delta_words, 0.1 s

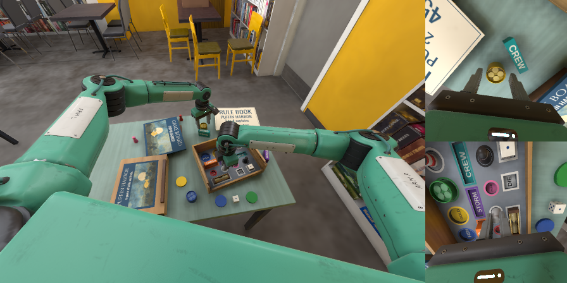R 55 597 341, 0 100 1, 37 0 -93, 14. L -52 609 611, 0 100 0, -80 0 -60, 57. Base. Camera 647, 0 78 62, 100 0 0

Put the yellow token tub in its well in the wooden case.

R left 1 down 4 close 3 L down 6 tipaway 0 open 1 B500500500
